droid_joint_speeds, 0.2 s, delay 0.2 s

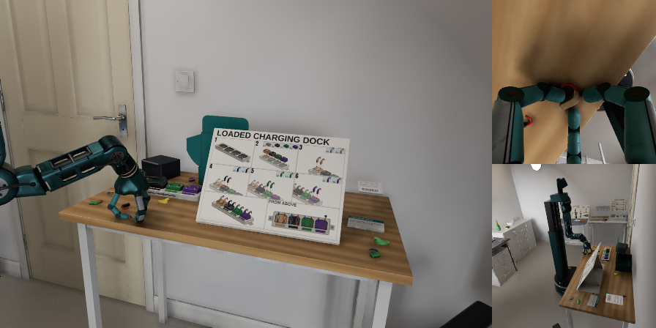R joints 35 -6 114 22 -74 147, 362 -151 -2, 0 0 -100, -100 3 0, 29, tips 0 -23 137, 20 11 136, -20 11 136. Torso joints 691. Base. Camera -416 -767 446, 91 31 -27, 33 -94 3

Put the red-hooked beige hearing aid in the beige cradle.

[0.00, 0.00, 0.00, 0.00, 0.00, 0.00, 0.89, 0.000, 0.016, 0.000, -0.014, -0.013, 0.000, 0.014, -0.008, 0.000, 0.000, 0.000, 0.000, 0.00]
